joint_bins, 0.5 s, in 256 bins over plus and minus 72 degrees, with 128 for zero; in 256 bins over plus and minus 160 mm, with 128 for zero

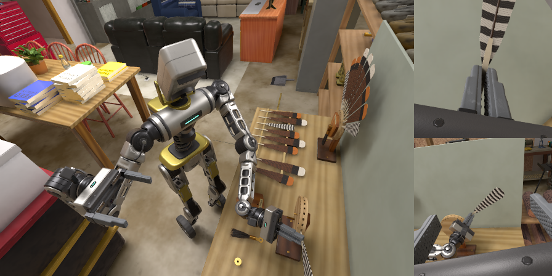R joints 25 54 47 121 -80 83 -10, 367 -360 588, 83 55 -7, 56 -82 11, 110. L joints 57 -10 -75 45 -57 -66 -127, 672 -42 297, 96 14 23, 27 -55 -79, 6. Torso joints 470. Base. Camera 686 -357 1015, -57 42 -71, 67 73 -10

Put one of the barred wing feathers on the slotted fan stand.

128 128 128 128 128 128 128 255 126 131 128 132 127 127 128 0 128 128 128 128
